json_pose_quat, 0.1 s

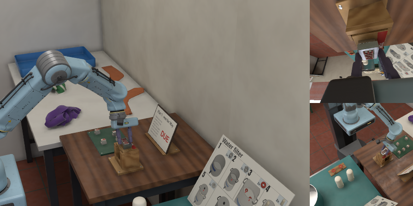R 581 -44 116, -5 -40 -92, 100 -1 -5, 34. Base. Camera 96 -1497 991, 36 83 -42, 91 -41 -1
{"arm": {"position": [0.581, -0.044, 0.116], "rotation": [0.125, 0.693, 0.691, -0.161], "gripper": 0.034}, "base": [0.000, 0.000, 0.000]}

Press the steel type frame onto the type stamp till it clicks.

{"arm": {"position": [0.579, -0.043, 0.115], "gripper": 0.024}}
